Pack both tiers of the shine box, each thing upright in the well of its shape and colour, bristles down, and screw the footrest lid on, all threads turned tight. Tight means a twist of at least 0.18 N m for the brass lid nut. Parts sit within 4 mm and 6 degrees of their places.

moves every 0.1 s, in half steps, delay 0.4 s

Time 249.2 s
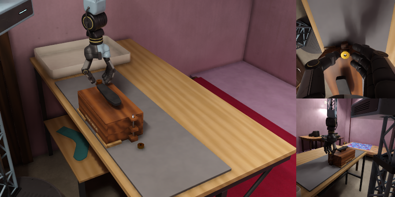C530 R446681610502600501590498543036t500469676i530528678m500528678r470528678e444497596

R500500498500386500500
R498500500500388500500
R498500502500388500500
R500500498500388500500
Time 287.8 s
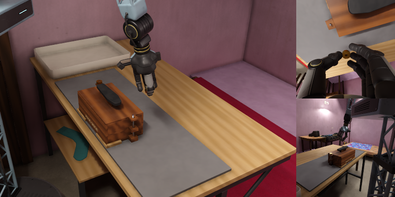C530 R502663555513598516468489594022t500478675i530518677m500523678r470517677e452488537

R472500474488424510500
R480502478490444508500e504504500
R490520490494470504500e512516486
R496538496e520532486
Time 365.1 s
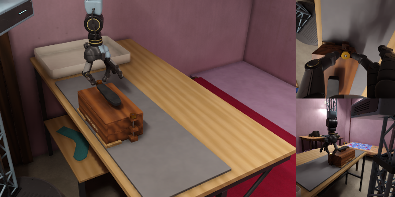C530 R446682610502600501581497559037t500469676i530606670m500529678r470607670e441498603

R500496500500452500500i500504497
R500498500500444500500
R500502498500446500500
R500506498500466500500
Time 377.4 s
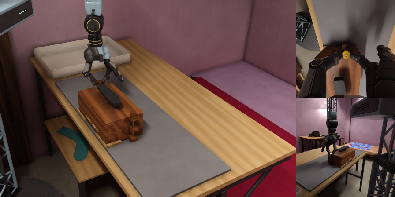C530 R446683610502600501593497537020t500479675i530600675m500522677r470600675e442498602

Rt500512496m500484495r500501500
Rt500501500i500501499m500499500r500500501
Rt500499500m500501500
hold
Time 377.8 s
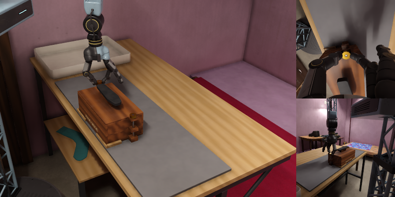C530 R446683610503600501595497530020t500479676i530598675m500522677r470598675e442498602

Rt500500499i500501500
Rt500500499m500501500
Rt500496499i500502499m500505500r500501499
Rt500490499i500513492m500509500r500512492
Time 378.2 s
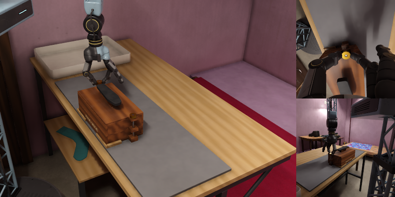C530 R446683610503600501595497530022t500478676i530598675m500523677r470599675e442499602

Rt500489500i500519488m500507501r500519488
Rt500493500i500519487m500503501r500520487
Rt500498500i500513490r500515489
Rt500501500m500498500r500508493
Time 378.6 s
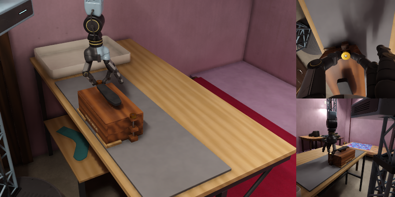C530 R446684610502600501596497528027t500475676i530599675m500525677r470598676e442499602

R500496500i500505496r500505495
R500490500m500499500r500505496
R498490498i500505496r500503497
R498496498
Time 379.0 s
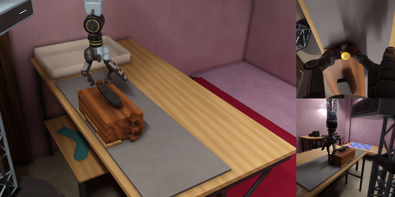C530 R446683610502600501596497528042t500466676i530618662m500531678r470619662e442499602

R500500500r500505496
Ri500502498r500503497
hold
Rr500505496
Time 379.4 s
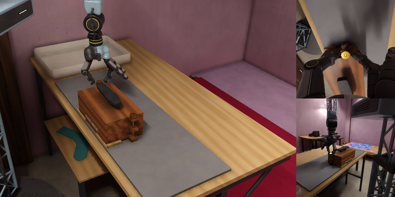C530 R446682610502600501596497528040t500467676i530623659m500530678r470621661e441497602

Rr500503497
hold
Rr500505496
R500490500t500501500i500502498m500498499r500505495
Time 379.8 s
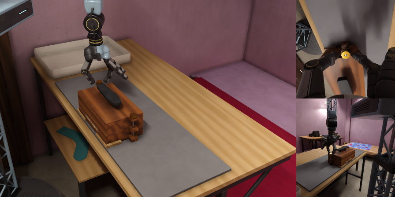C530 R446682610502600501596497528040t500467676i530623659m500530678r470619662e441497602

R500470500t500504499i500499500m500493498r500503497
R500444498t500501500i500502498m500498500r500504496
R500420498i500504496m500501501r500503497
R500406498498500502500i500505496r500503497
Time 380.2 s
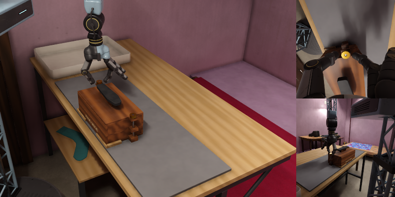C530 R446682610502600501596497528040t500467676i530623659m500530678r470619662e441497602

R500404500498500504500i500505496e408420522
R500414502r500506494e412432519
R500430502498500502500i500501499m500501500e428448515
R500454500i500501499e450468511
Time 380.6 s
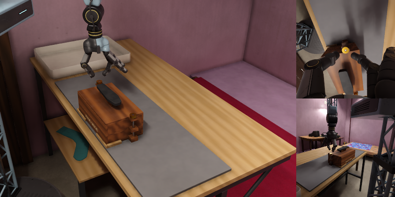C530 R446673610502600501596497528034t500469675i530620661m500526677r470619662e433486602

R500480500498500502500e476488508
Re492500508
hold
hold
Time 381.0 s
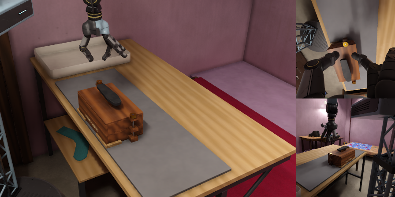C530 R446652610501600501596499528037t500469675i530624658m500529678r470618663e416471604

hold
hold
hold
hold
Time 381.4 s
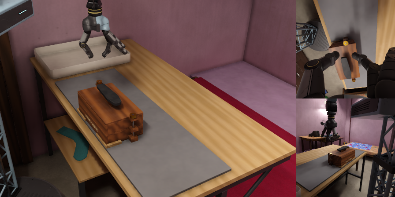C530 R446649610500600500596500528037t500469675i530623658m500529678r470619662e413469604

hold
hold
hold
hold
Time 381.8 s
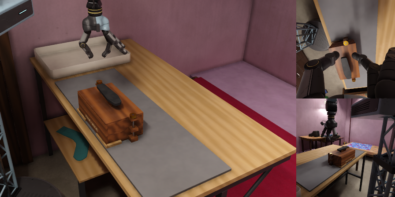C530 R446649610500600500596500528037t500469675i530623658m500529678r470619662e413469605

hold
hold
hold
hold
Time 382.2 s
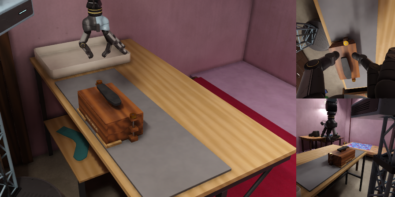C530 R446649610500600500596500528037t500469675i530623658m500529678r470619662e413469605

done
